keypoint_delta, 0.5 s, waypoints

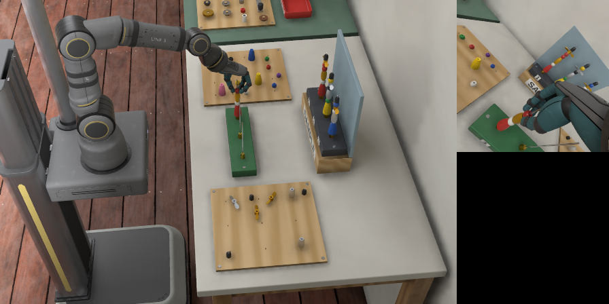R -7 1147 1283, 0 100 0, 100 0 8, 8, tips 12 28 105, 21 48 106, 5 51 105. Base. Camera 1286, -2 74 67, 100 3 0

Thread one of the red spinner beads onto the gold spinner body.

R500502500496501499505501500t500499500i500502501m500502500 B500500500
